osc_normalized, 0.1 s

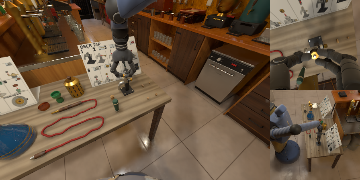R 663 88 140, 1 -1 -100, 17 -99 1, 12, tips 0 -21 158, 15 15 160, -15 11 160. Head 2 45. Camera 136 1 541, 71 3 -71, 4 -100 0

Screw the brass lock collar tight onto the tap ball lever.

[-0.002, 0.002, 0.002, -0.008, -0.004, -0.309, 1.00, 0.000, 0.000, 0.000, 0.000, 0.000, 0.000, 0.000, 0.000, 0.000, 0.000, 0.000]
